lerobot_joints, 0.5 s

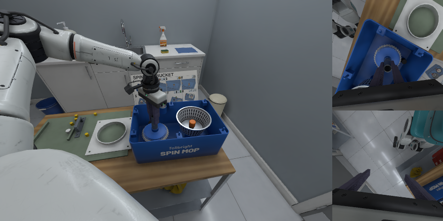R joints 120 73 -86 127 -62 110 -120, 300 -300 321, 0 0 -100, 0 100 0, 128. L joints -52 125 42 105 -73 70 -153, 445 325 165, 1 0 -100, 20 98 0, 24. Torso joints 389. Base. Head 34 40. Camera 140 48 568, 63 43 -64, 56 -83 0
{"right_j1.pos": 119.8, "right_j2.pos": 72.9, "right_j3.pos": -85.8, "right_j4.pos": 127.3, "right_j5.pos": -62.0, "right_j6.pos": 109.9, "right_j7.pos": -120.3, "right_grip.pos": 100, "left_j1.pos": -52.1, "left_j2.pos": 125.0, "left_j3.pos": 42.0, "left_j4.pos": 105.2, "left_j5.pos": -73.1, "left_j6.pos": 70.2, "left_j7.pos": -153.4, "left_grip.pos": 19, "t1.pos": 389.1, "forward.pos": 0.0, "left.pos": 0.0, "turn_left.pos": 0.0, "pan.pos": 34.3, "tilt.pos": 40.2}

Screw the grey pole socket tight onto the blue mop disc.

{"right_j1.pos": 119.8, "right_j2.pos": 72.9, "right_j3.pos": -85.8, "right_j4.pos": 127.3, "right_j5.pos": -62.0, "right_j6.pos": 109.9, "right_j7.pos": -120.3, "right_grip.pos": 100, "left_j1.pos": -52.1, "left_j2.pos": 124.9, "left_j3.pos": 42.4, "left_j4.pos": 105.2, "left_j5.pos": -73.2, "left_j6.pos": 70.6, "left_j7.pos": -159.2, "left_grip.pos": 29, "t1.pos": 389.1, "forward.pos": 0.0, "left.pos": 0.0, "turn_left.pos": 0.0, "pan.pos": 34.3, "tilt.pos": 40.2}
